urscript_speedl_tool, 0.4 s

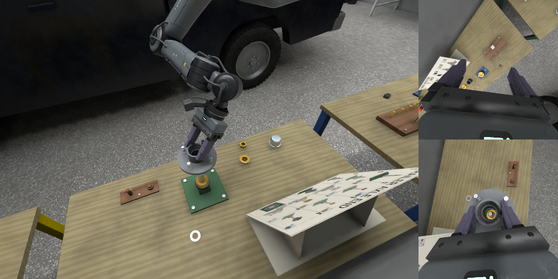R -76 441 363, -50 79 -35, -58 0 82, 54. L 850 61 633, 3 98 -20, -79 14 59, 94. Base. Camera 696, -6 74 67, 100 8 0

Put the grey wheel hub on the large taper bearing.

speedl(in_tool([-0.044, -0.007, 0.057, -0.01, 0.00, 0.02]), a=5) # right
rq_move(147) # right
speedl(in_tool([0.000, 0.000, 0.000, 0.00, 0.00, 0.00]), a=5) # left
rq_move(0) # left
set_base([0.000, 0.000, 0.000])
